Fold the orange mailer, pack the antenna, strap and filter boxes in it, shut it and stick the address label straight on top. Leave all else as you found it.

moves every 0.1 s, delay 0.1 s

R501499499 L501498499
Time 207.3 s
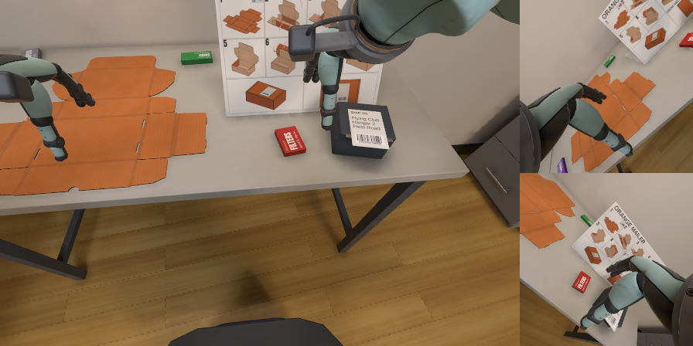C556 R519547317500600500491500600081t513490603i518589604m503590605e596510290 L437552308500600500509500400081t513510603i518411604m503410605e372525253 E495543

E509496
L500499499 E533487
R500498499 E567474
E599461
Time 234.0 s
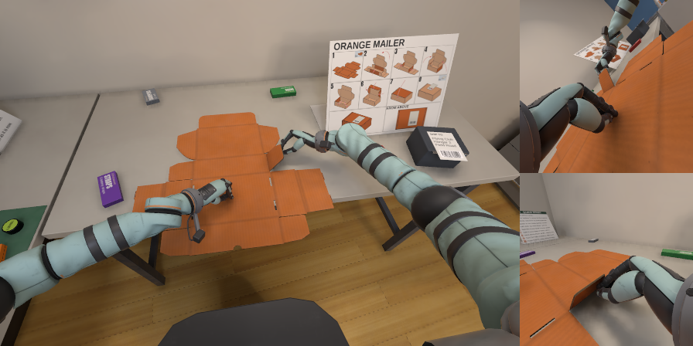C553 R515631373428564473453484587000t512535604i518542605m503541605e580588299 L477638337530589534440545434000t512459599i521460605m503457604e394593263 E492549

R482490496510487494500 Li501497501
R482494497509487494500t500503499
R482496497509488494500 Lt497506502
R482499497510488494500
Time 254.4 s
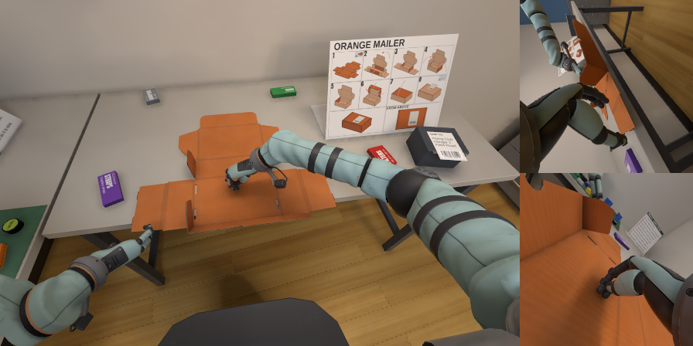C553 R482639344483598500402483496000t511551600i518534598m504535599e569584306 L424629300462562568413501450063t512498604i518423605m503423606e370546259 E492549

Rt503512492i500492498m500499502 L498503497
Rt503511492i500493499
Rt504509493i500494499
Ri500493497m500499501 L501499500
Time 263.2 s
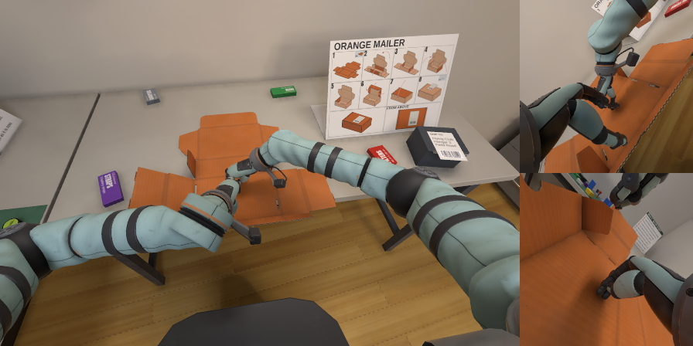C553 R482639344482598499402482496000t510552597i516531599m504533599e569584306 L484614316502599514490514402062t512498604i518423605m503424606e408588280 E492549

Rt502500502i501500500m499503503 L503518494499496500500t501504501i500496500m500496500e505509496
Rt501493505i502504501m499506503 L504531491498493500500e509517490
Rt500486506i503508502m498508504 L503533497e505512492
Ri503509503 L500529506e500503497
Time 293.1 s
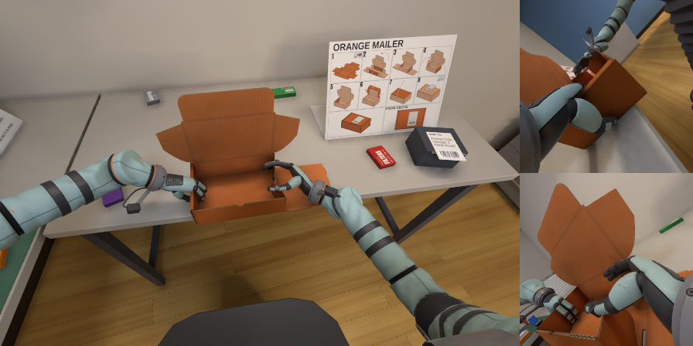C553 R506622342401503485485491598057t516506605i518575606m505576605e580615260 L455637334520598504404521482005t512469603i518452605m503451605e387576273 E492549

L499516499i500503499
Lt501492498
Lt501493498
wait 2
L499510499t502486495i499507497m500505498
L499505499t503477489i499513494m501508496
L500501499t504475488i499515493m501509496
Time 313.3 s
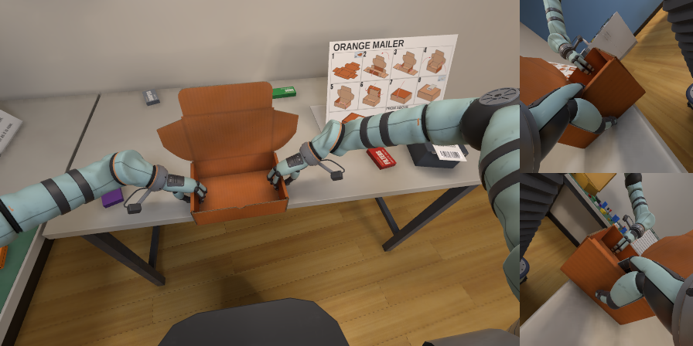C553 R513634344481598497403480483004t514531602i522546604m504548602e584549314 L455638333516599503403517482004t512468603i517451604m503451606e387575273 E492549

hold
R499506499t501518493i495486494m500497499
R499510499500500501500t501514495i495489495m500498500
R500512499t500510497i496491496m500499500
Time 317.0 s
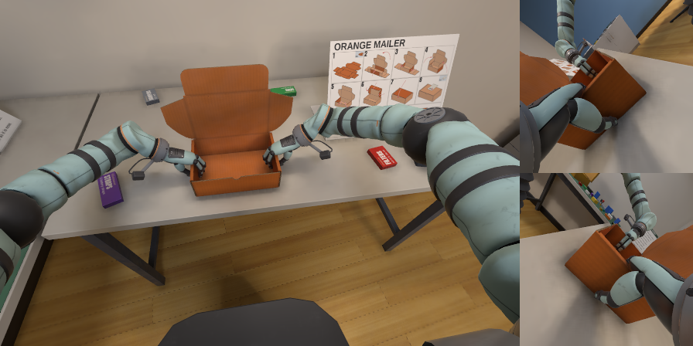C553 R511637363479598497403479486005t513530604i517547605m503548604e568560316 L452637354520598503403520485005t512469604i517451605m503451606e405574285 E492549

hold
L500499497
hold
hold
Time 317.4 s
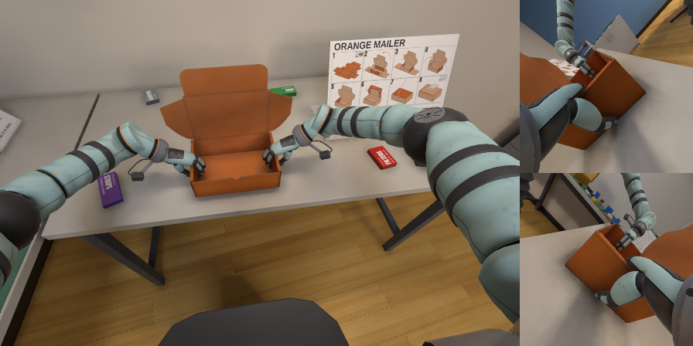C553 R510637363479598497403479486005t513530604i517547605m503548604e568560316 L452637354520598503403520485005t513469604i517451605m503451606e404574285 E492549

Rt500506498i500495498m500499499 Lt501493498i500504499m500502499
Rt500501500i500499500m500499500 Lt500499500i500501500m500501500
Rt500499500i500501500m500501500 Lt500501500i500499500m500499500
Rt500498500i500501500m500502500 Lt500501500i500498500m500498500
Rt500498500i500502500m500502500 Lt500502500i500498500m500498500
Rt500497500i500502500m500503500 Lt500502500i500497500m500497500
Rt500492500i500510499m500508500 Lt500509499i500492499m500492499
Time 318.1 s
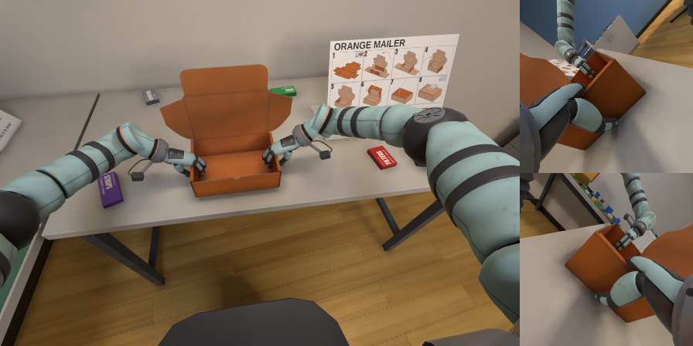C553 R510637363479598497403479486011t513527604i517550605m503551604e568560316 L452637354520598503403520485010t512471605i517448605m503448606e404574285 E492549

Rt500489500i500516499m500512500 Lt500513500i500484499m500488499
Ri500513500m500510501 Li500486500
Rt500494501i501506501 Li500494501
Rt500497500 Lt500504500i501501501
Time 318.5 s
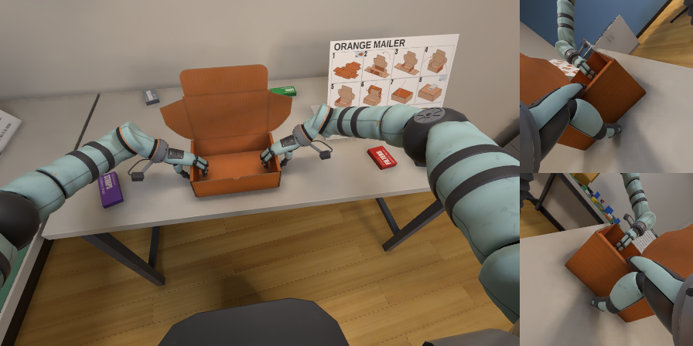C553 R511637363479598497403479486033t513517604i517564605m503562605e568560316 L452637354520598503403521485034t512482604i517434605m503437605e404575285 E492549

hold
Ri500499500 Lt501504500
hold
R500492498 L500493498t501504500
R500479498 L500480498
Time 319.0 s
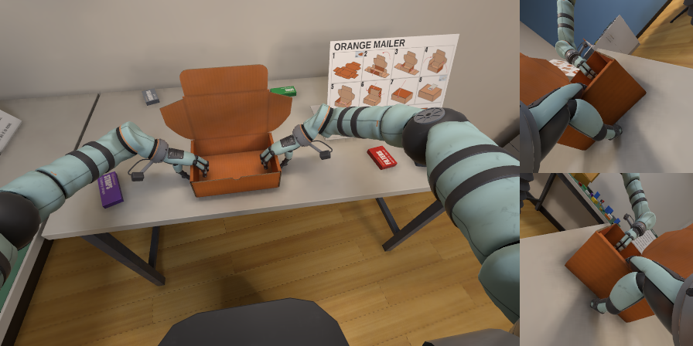C553 R510637363479598497403479486036t512515604i518564606m503563605e569559316 L452637354520598503403521485036t513485604i518436606m503436605e403574285 E492549

R500469498 L500469499t500501500
R501466498 L500466498500501500500t500499500
R501466498 L500466498
R502467498500501500500 L499467498500499500500
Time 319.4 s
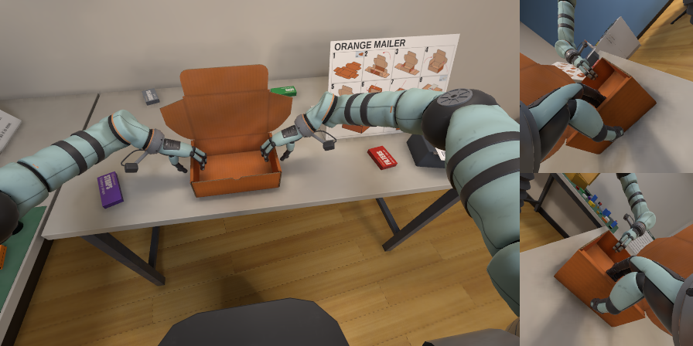C553 R511626363479598497403479486035t512515604i518564606m503563605e573551316 L452626353520598503403520486038t513487604i518436606m503436605e399569284 E492549

R505470495500504500500 L496469495500495500500
R512474491500510500500 L491474488500490499500
R517477487500514500500 L487477482500486499500
R519478485499516500500 L485478480500484500500
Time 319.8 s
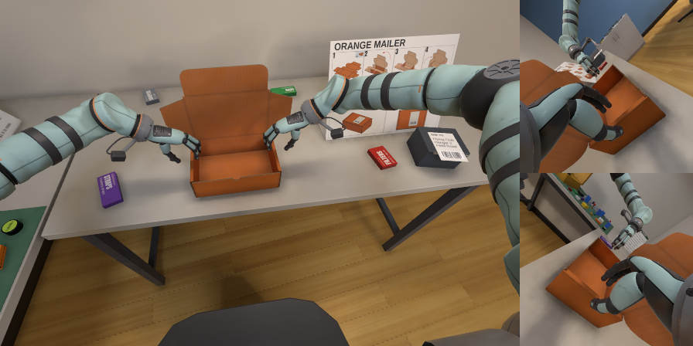C553 R514613361479598500402479496035t512515604i518564606m503563605e585536312 L449613350520598506405521475037t513486604i518436606m503436605e387561277 E492549

R516483488499513500500 L488483484500487500500
R509491494500507500500 L495491492499493499500
L499498498
L500500501
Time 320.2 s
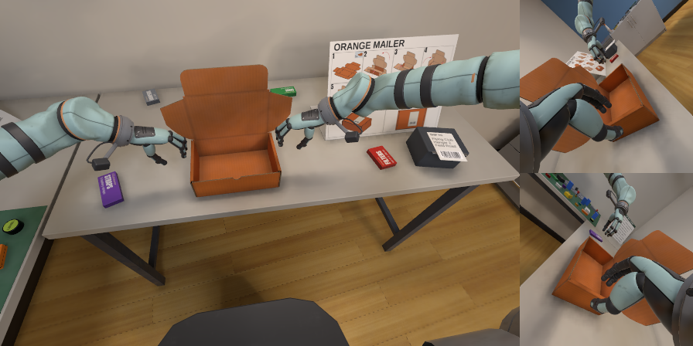C553 R520607358479598503403479511035t512515604i518564606m503563605e592531310 L445607346519598509410521461037t513486604i518436606m503436605e381558273 E492549

hold
hold
hold
R500497498 L500497497
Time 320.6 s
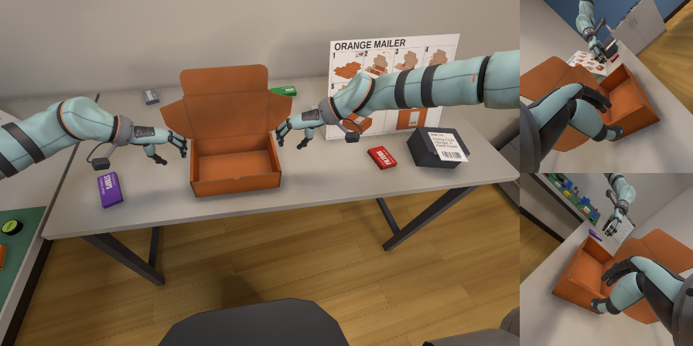C553 R520607357480598503403479512035t512515604i518564606m503563605e592531308 L445608346519598508410521461037t513486604i518436606m503436605e381558272 E492549

hold
hold
R500499499
hold
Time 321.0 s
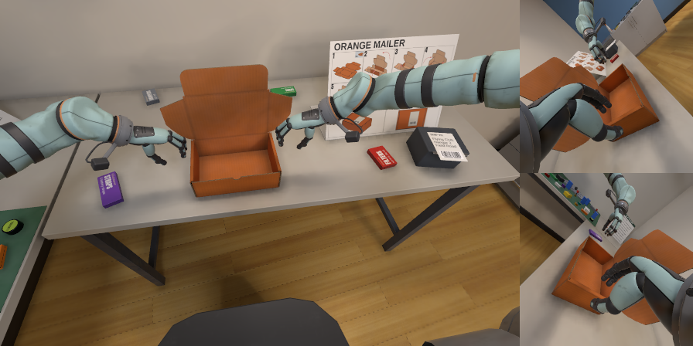C553 R520607358480598503403479512035t512515604i518564606m503563605e592531309 L445607346519598508410521461037t513486604i518436606m503436605e380558272 E492549

L498498499t499502500i500498500m500498500
L482502498500499502500t499507500i500492500m500492500
L463507497499498504500t500513500i500487500m500487500
L453509496498498505500t500517500i500484500m500483500
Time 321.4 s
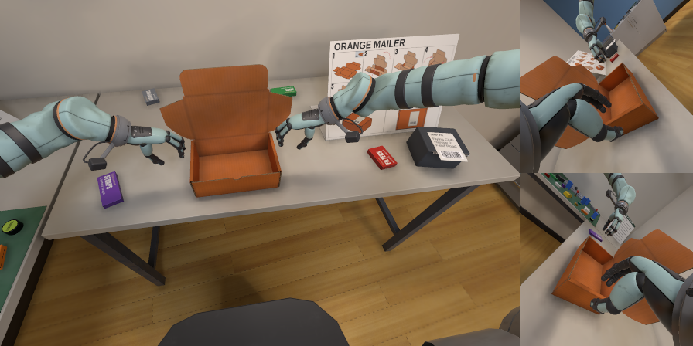C553 R520607358479598503403479512035t512515604i518564606m503563605e591531309 L441608345518598508410520460042t513488604i518434606m503434605e379558271 E492549

L451509496497497505500t500516500i500484499m500483500
L451508497497497505500t500512499
L452508497497498505500
L452509497498498506500
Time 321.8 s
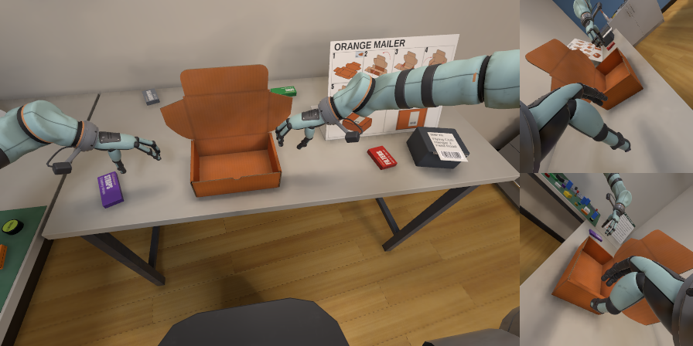C553 R520607358480598503403479511035t512515604i518564606m503563605e592531309 L420612344511599505411512456080t513507604i518414605m503414606e376556266 E492549

L452509497498497506500
L452509497498497506500
L455508497498497505500
L471504498498498503500
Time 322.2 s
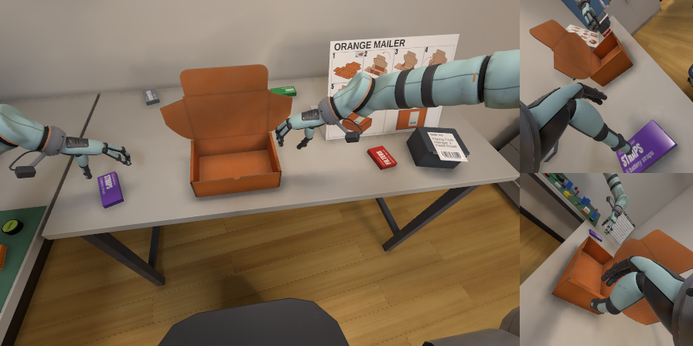C553 R520607358480598503403479512035t512515604i518564606m503563605e592531309 L396618343502600501412502452081t513509604i518413605m503412606e374555264 E492549

L490500498
hold
L502498499
hold
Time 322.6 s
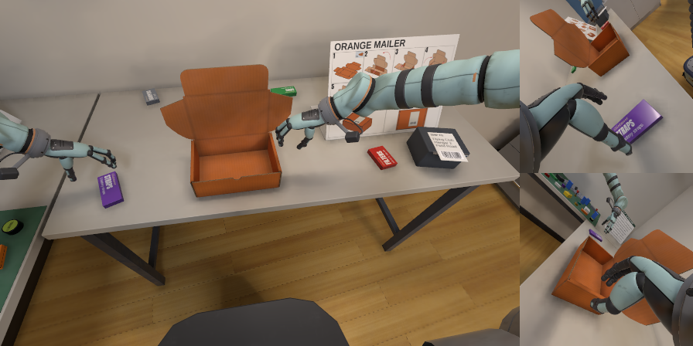C553 R520607358480598503403479512035t512515604i518564606m503563605e592531309 L391619343501600500413501451081t513509604i518413605m503412606e375555264 E492549

hold
L501499500
hold
L501499500
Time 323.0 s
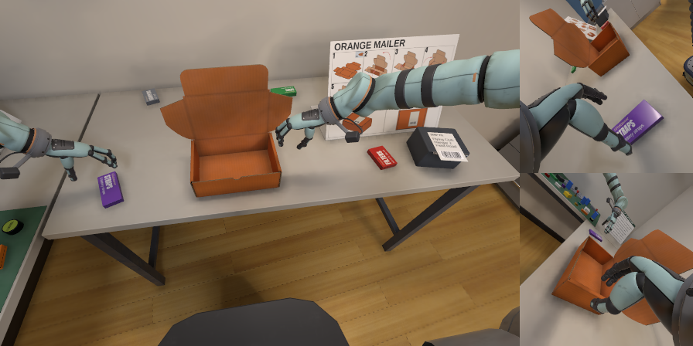C553 R520607358480598503403479512035t512515604i518564606m503563605e592531309 L391619343500600500413500451081t513509604i518413605m503412606e375555264 E492549

hold
hold
L503514498t500495501i499504501m501502500
L505529497t500492501i499506501m501504500
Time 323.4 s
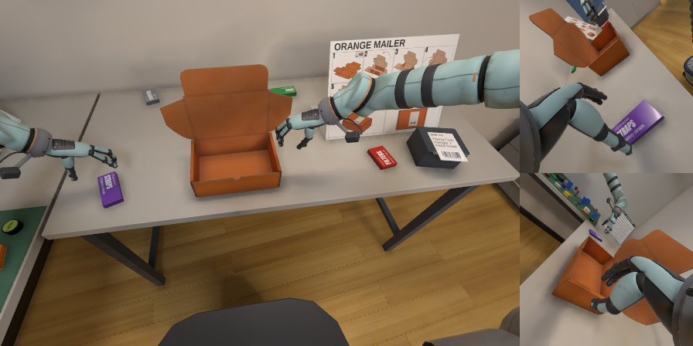C553 R520607358480598503403479511035t512515604i518564606m503563605e592531309 L391622343500600500413500451081t513508604i518414605m503413605e375557265 E492549

L505532498m500504500
L503529499t500495500i500504500m500504500
L502525499t500496500i500503500m500504500
L501520498501500501500t500496500m500504500
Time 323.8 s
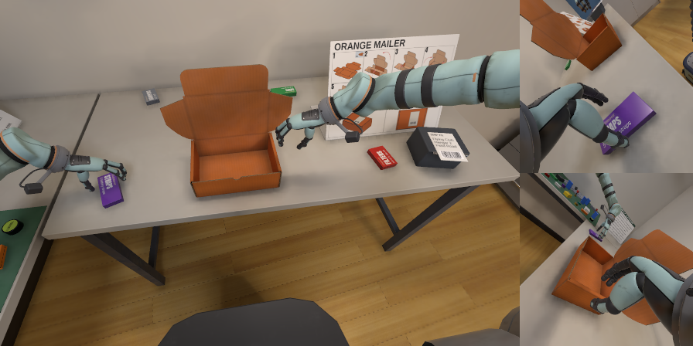C553 R520607358480598503403479512035t512515604i518564606m503563605e592531309 L393634343501600500413500451069t513501605i517420606m503417605e378563266 E492549

L501510498t500496500i500503500m500505500
Lt500496500m500505500
Lt500496500i500503500m500505500
Lt500496500m500505500
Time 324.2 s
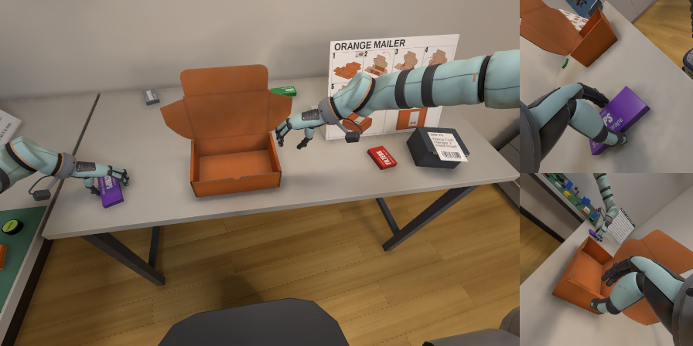C553 R520607358480598503403479511035t512515604i518564606m503563605e592531309 L393638343500600500413500451061t513496605i517423606m504423605e380567267 E492549

Lt500496500i500503500m500505500
Lt500496500m500505500
Lt500496500i500502500m500505500
Lt500496500i500503500m500505500
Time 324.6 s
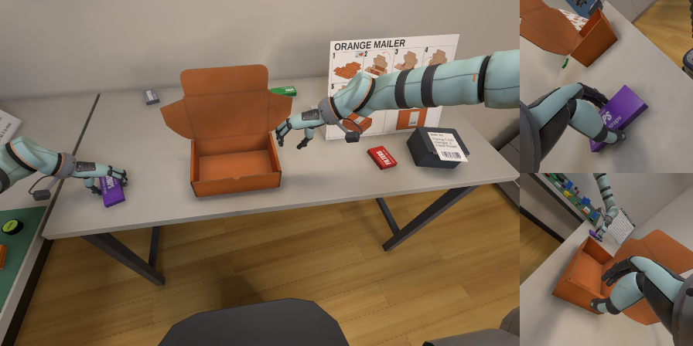C553 R520607358480598503403479512035t512515604i518564606m503563605e592531309 L393638343500600500413500451052t513492605i517426606m504429605e380567267 E492549

Lt500496500m500505500
Lt500501500i500503500m500500499
Li501503500m500499500
Li501503500
